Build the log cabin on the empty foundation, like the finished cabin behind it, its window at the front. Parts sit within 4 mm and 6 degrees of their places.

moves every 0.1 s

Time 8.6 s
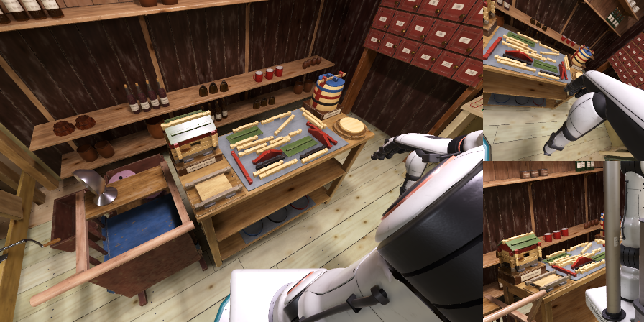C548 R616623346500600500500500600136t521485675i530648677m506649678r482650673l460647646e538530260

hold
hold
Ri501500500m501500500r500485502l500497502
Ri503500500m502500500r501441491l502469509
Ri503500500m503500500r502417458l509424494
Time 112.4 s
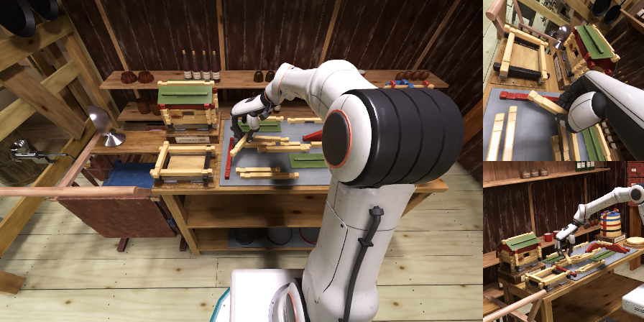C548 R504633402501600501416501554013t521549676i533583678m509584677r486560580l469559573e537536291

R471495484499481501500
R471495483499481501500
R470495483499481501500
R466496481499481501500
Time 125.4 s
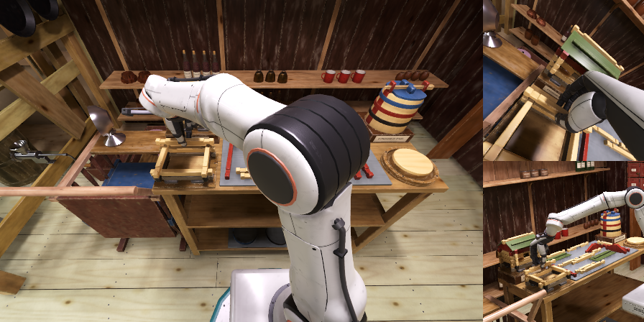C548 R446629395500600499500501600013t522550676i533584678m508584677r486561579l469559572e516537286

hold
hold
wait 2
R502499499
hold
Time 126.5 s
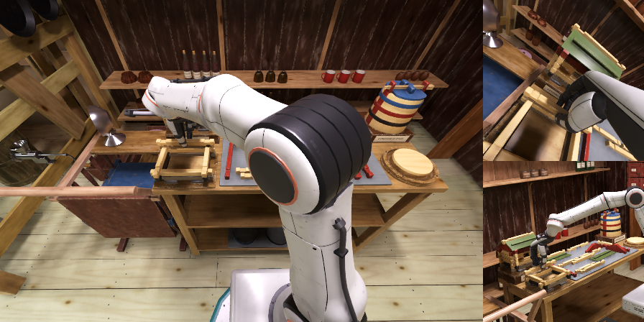C548 R446630396499600499499501600013t522550676i533584678m508584677r486561579l469559572e516537287

R501508499
R501508499
R501506499
R501503499
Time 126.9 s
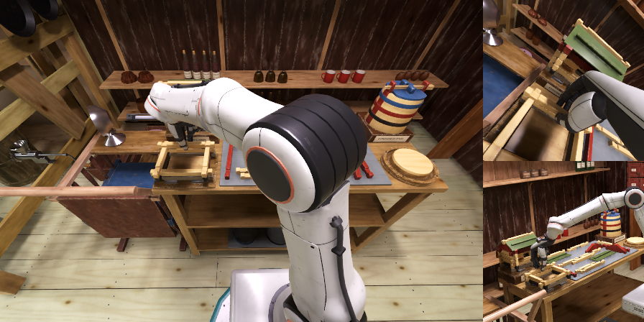C548 R446634396499600499499501600013t522550676i533584678m508584677r486561579l469559572e516538287

hold
Rt501517495i499490497m500492497
hold
Rt500513496i499493498m500494498
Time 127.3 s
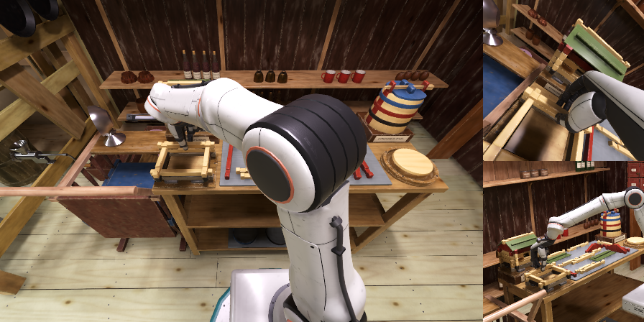C548 R446634396499600499499501600013t522549676i534583678m509583677r486561579l469559572e515538287

R501500499501500500500t500505499i499498499m500498499
R501499499t500499500i499501500m500501500
Rt500499500i500502500m500502500
Rt500498500i500502500m500502500
Rt500498500i500502500m499502500
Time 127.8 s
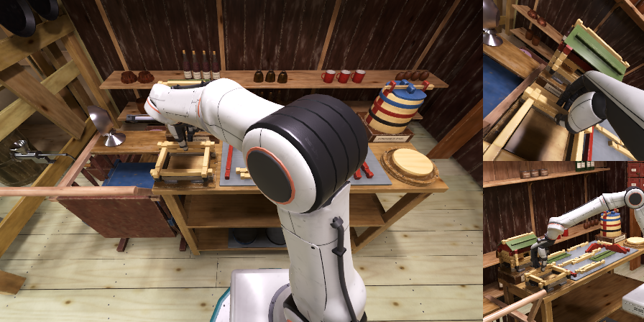C548 R446634396499600500499500600017t521547677i533586678m509586678r486561579l469559572e516537287

Rt500496500i500505500m500504500r500499502l500499502
Rt500496500m500504500
Rr500497509l501497507
R500497499t500501500i501500500m500501500r500497513l501497511
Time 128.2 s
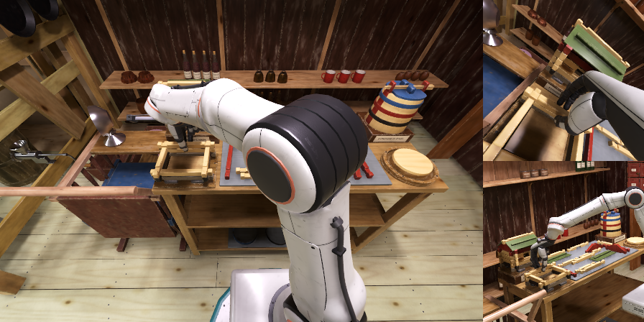C548 R446634396499600500499500600025t521543677i533590678m509590678r486560581l469558574e516537287

R500488499t501507499i500497500m500498500r500498510l501498509
R503478498t500502500i500498500r500500506
R513472496t500504499i499498499r500500501
R525471494t500498500i500499500r500500501
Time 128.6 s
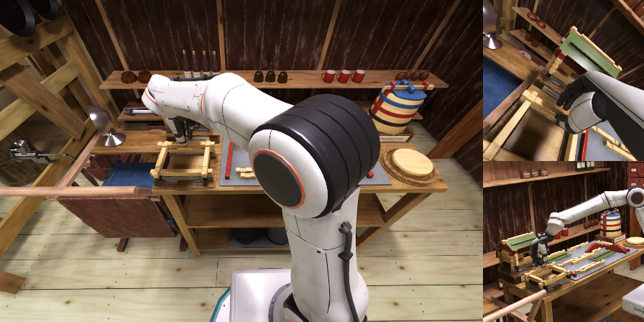C548 R448627395499600500499500600020t522547676i533588678m509588678r486557594l470556584e518536284

R539480492
R548492490
R551501490499500499500
R551504491
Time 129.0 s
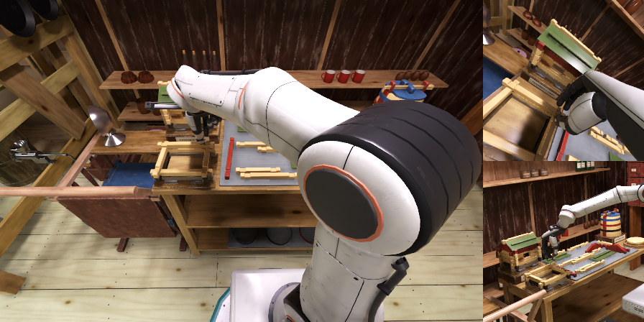C548 R467622391499600500499500600021t522545676i534587678m509588678r486557594l470556584e529532275

R550506494
R552506495
R552506497
R553507500
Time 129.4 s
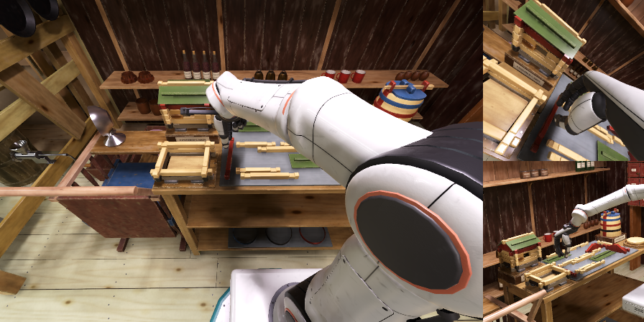C548 R486625389499600500499500600021t522545676i534587678m509588678r486557594l470556584e536530266

R552507503
R552507506
R551507509
R551507513
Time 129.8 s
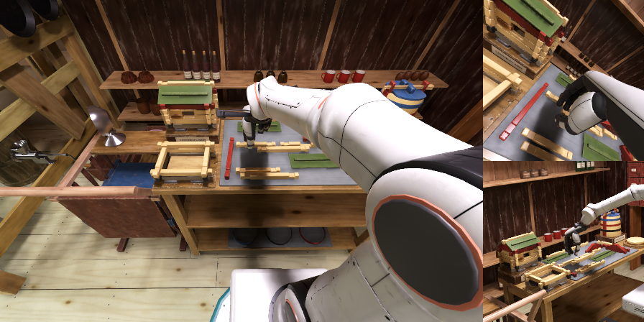C548 R511629391499600500499500600021t522545676i534587678m509588678r486557594l470556584e538530263

R550507516500500498500
R549507518
R548507520
R547507521500501499500
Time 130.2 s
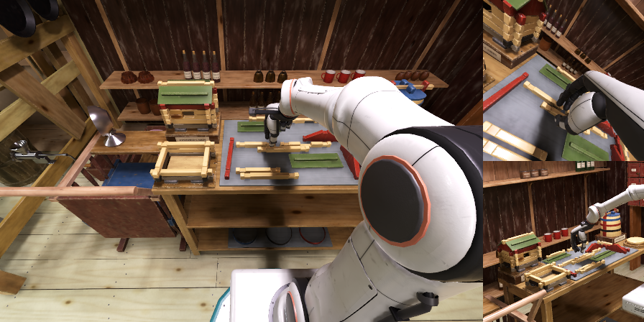C548 R532632399500600499498501600021t522545676i534587678m509588678r486557594l470556584e538531270

R546506523
R545507524
R541508523
R535508520
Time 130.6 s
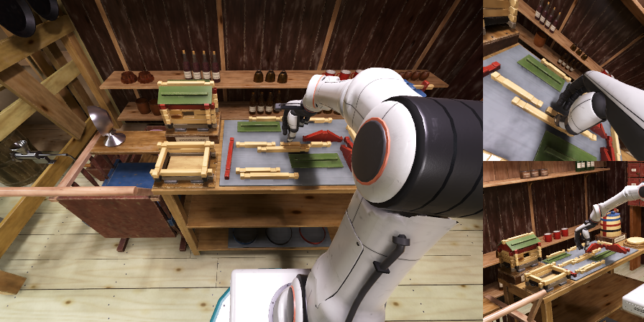C548 R552635409500600498499502600021t522545676i534587678m509588678r486557594l470556584e542533282

R525509515
R516510509
R506506504
hold
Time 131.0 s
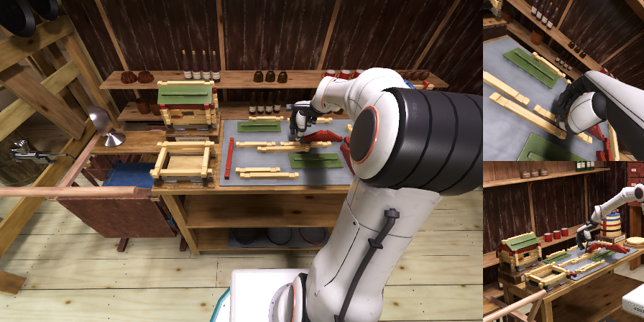C548 R560639414500600498499502600021t522545676i534587678m509588678r486557594l470556584e544535289

R499499499
hold
hold
hold
R499499499
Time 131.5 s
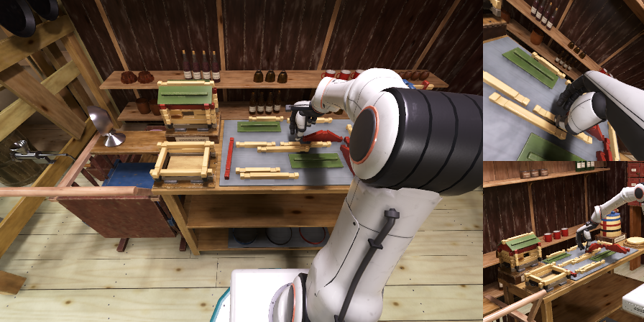C548 R559639414500600499499501600021t522545676i534587678m509588678r486557594l470556584e544535289

hold
hold
R500499499
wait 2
R501504499
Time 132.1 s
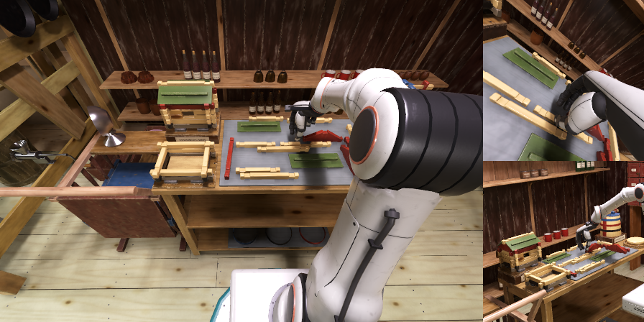C548 R559640414500600499499501600021t522545676i534587678m509588678r486557594l470556584e544535288

R501509499
R501511499
R500510499
R500508499
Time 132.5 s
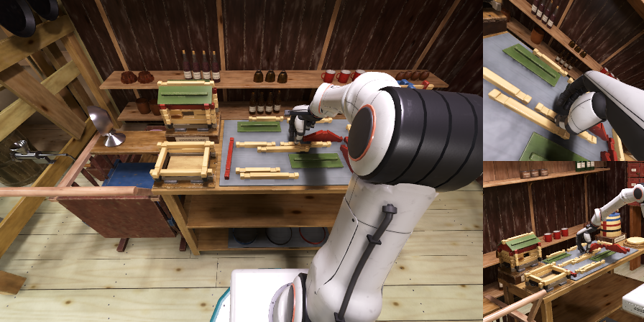C548 R559644414500600499499501600021t522545676i534587678m509588678r486557594l470556584e545536290

R500506499
R500502502
R500500505
R500499507
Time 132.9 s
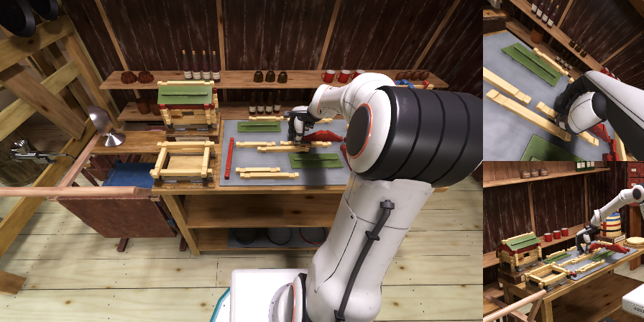C548 R559646416500600499499501600021t522545676i534587678m509588678r486557594l470556584e545536292

R500499508
R500499509t500500501
R500499509
R500500505
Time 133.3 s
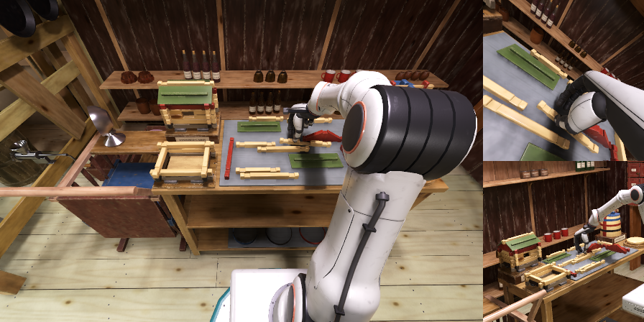C548 R559646420500600499499501600022t521545677i534587678m509588678r486557594l470556584e545538295

hold
Rt500501500
Rt500502499
R500499499t500500499i500501500m500501500
R500498499
R500496498501501501500
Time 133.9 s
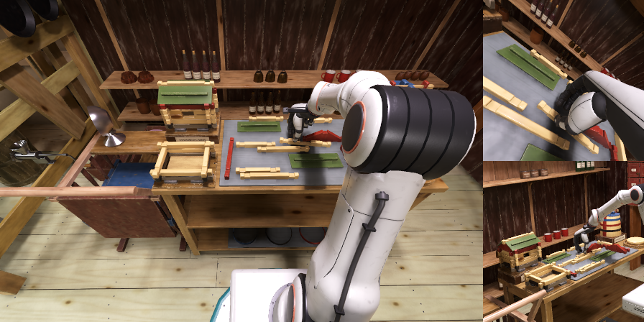C548 R559645420500600499499501600023t521545676i534588678m509589678r486557594l470556584e545538295

R501496493501508501500i500501500
R502498488501514500500
R501504490500510500500
R500508496
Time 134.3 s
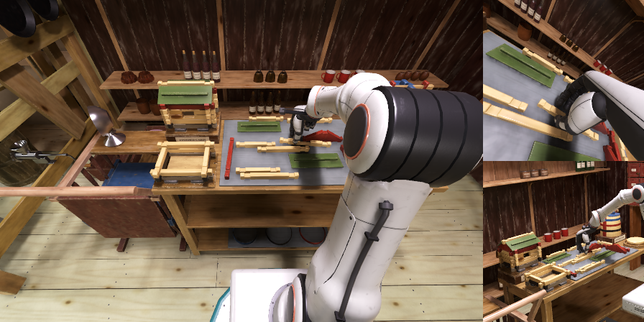C548 R560646417499600500513500599023t521544676i534589678m509589678r486557594l470556584e544536292

R500511499
R500510499
R500505499
hold
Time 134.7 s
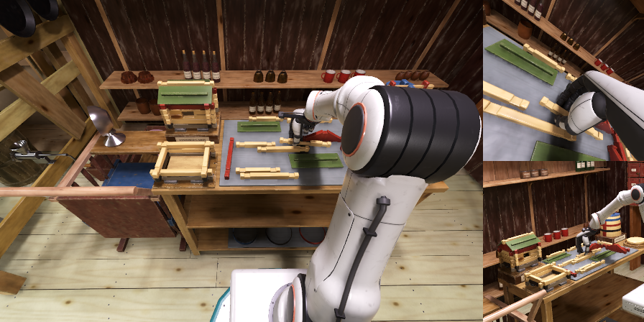C548 R560649417499600499513501599023t521544676i534589678m509589678r486557594l470556584e544537294

hold
Rt500502500i500497500m500498500
Rt500504500i500495500m500496500
Ri500495500m500496500
Rt500503500i500494500m500496500
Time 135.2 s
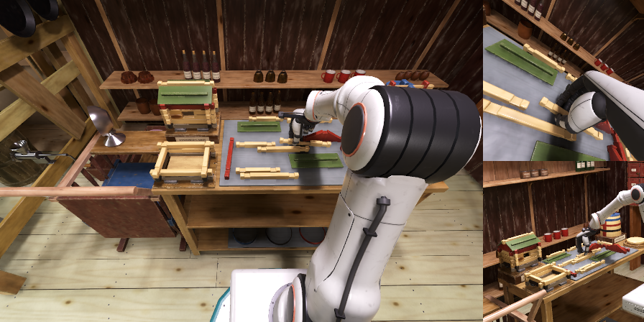C548 R560649417499600499513501599016t521547676i534585678m509585678r486557594l470556584e544537293

Rt500499500i500499500m500496500
Rm500495500
R500500499t500505499i499497499m500499499r500500499
Rt501513497i499493498m500497498r500500496l501500497
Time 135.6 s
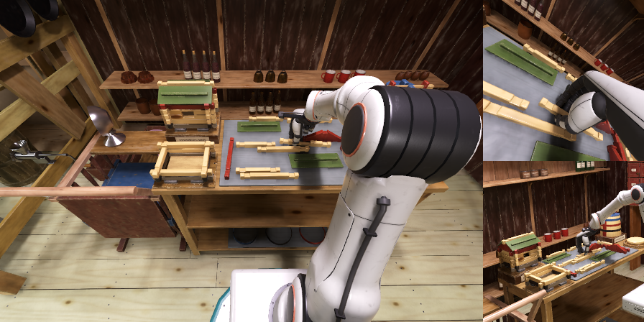C548 R560649417499600499513501599015t521547677i533583678m509583678r486557593l470556584e544537294

Rt502520494i499490497m500495497l501501496
Rt502519494m500493497r500500496
Ri498489497m500492497r500500496l501501496
Rr500500496
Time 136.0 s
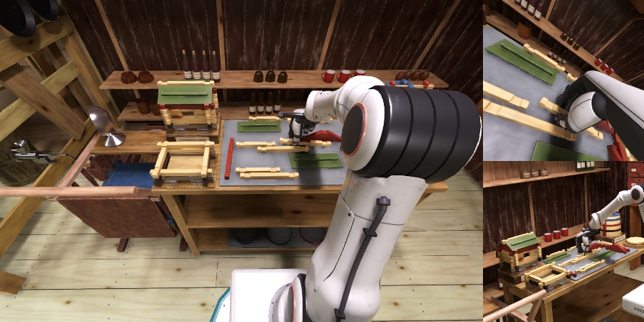C548 R560650417499600499513501599013t522549676i534582678m509583678r486557589l470557580e544537294

Rr500501496l500501497
Rr499501496l500501497
hold
Ri498490496r499501496l500501497
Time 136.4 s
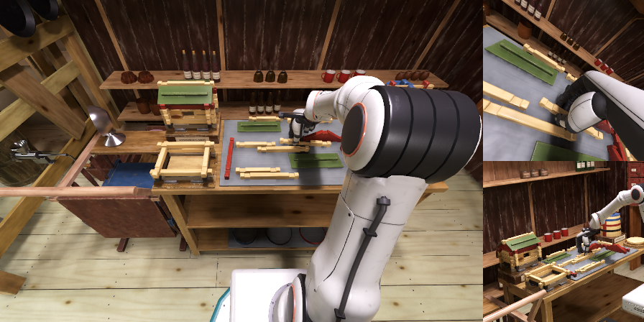C548 R560649417499600500513501599013t521549676i534582679m509583678r486558583l470558575e544537294

hold
R500499499r500501497l500501497
R500494499r500502498
R500489499
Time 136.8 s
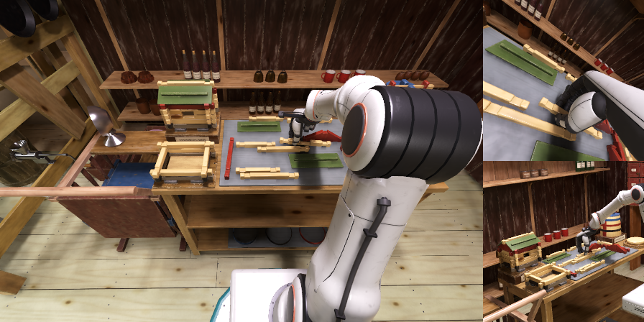C548 R560648416499600499513501599013t521549676i534582678m509583678r486559580l469559572e544537293

R500484499
R500482499
R500484499
R501488500
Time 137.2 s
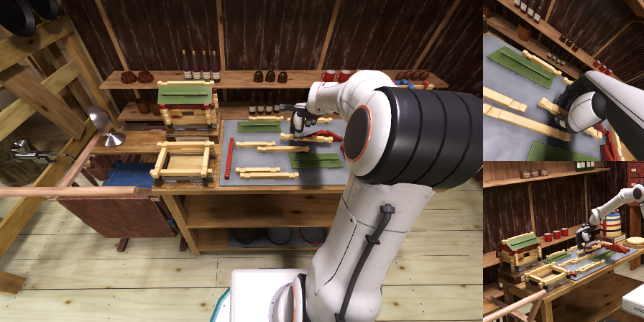C548 R559642416499600499513501599013t521549676i534582678m509583678r486560580l469559572e544536290

hold
R500498499
hold
hold
R500488499
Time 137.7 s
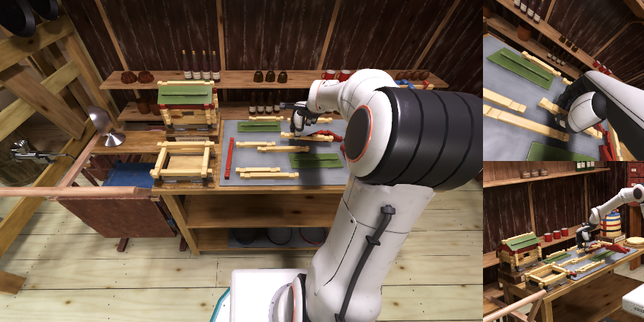C548 R560641417499600499513501599013t521549676i534582678m509583678r486560580l469559572e544536290

R498477498
R489470492
R477473484
R466481478
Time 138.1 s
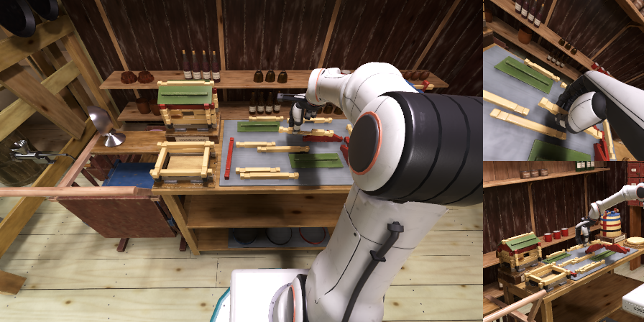C548 R554630413499600500513500599013t521549676i534582678m509583678r486560580l469559572e541533283

R458491474
R455496472499499500500
R455497472499498500500
R453498472499498501500
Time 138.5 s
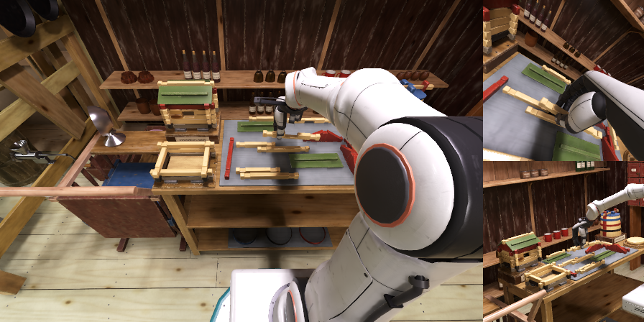C548 R536628402500600500512500599013t521549676i534582678m509583678r486560580l469559572e538531271

R453499473499498501500
R452499474499498501500
R452498475499498501500t503518495m499492496r500501499
R452498475499498501500
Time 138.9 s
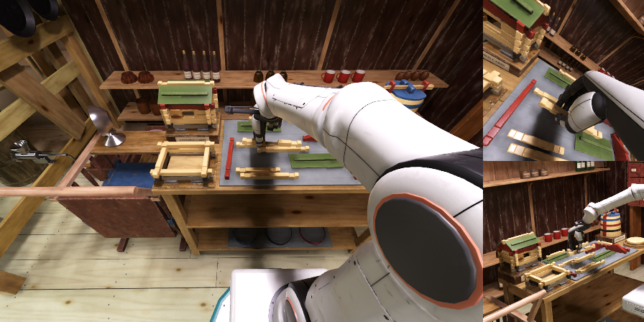C548 R515627391500600500510500600013t521549676i534582678m509583678r486560580l469559572e538530262

R451498477499497501500
R451499479
R450499480499498501500
R450499481499498501500
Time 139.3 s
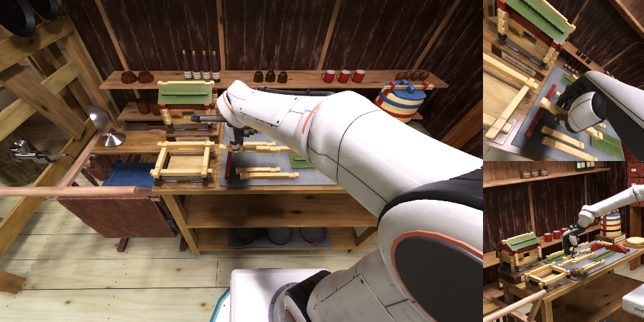C548 R494627382500600500507500600013t522548676i534582678m509583678r486561579l469559572e538530260

R449499481499498501500
R449499482499497501500
R449498484
R449498485499498501500
